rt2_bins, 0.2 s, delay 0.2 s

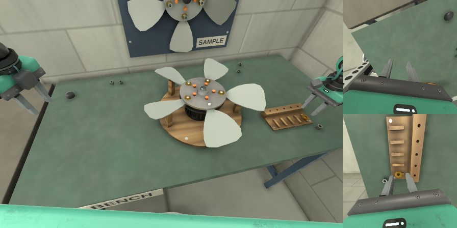R 583 -540 56, 0 1 -100, 91 40 1, 33. L 423 393 206, 0 0 -100, 97 -25 0, 40. Base. Head 3 50. Camera 131 3 533, 64 3 -77, 5 -100 0

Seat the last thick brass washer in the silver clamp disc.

0 128 128 128 128 128 128 178 128 128 128 128 128 128 163 128 128 128 128 128
